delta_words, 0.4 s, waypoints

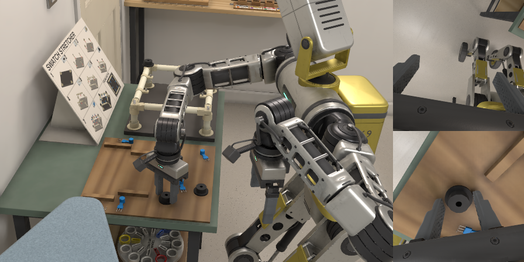R -36 893 1094, 0 100 1, -75 0 66, 43. L 175 696 850, 0 100 0, -11 0 99, 110. Base. Camera 920, 3 53 85, 100 -5 0

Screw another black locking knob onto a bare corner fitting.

R down 2 tipaway 0 close 40 L right 0
